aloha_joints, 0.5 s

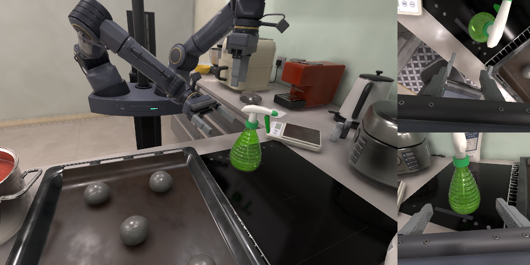R joints -27 74 29 92 23 -52 124, 507 282 98, 75 58 -31, 62 -79 1, 110. L joints 41 33 60 76 132 -92 -110, 501 323 235, 0 0 -100, 80 -60 0, 55. Torso joints 535. Camera 1063 114 375, -86 16 -48, 15 99 6
[0.714, 0.580, 1.055, 1.326, 2.309, -1.611, -1.920, 0.50, -0.474, 1.291, 0.506, 1.605, 0.394, -0.899, 2.168, 1.00, 0.535]

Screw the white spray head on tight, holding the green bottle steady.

done
